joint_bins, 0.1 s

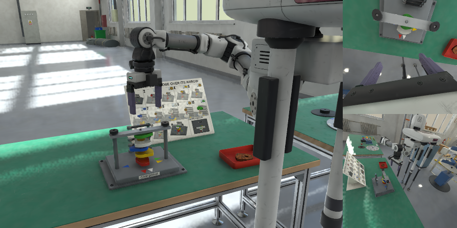R joints 30 106 -72 117 -68 97 78, 580 212 1108, 0 1 -100, 22 -98 -1, 100. Torso joints 682. Base. Camera -263 643 1383, 81 -51 -30, -54 -84 -2

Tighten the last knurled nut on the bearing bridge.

done
